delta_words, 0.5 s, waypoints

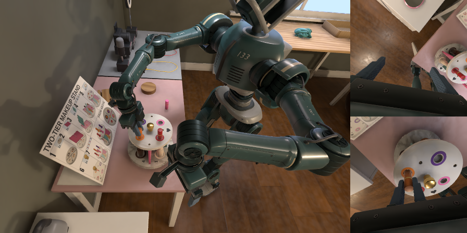R -99 635 484, 25 97 -6, 24 0 97, 20. L 58 511 218, 0 100 0, -45 0 89, 110. Base. Camera 836, 6 74 67, 100 -8 0

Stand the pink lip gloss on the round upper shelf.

R up 7 open 10 L right 0 B500500500
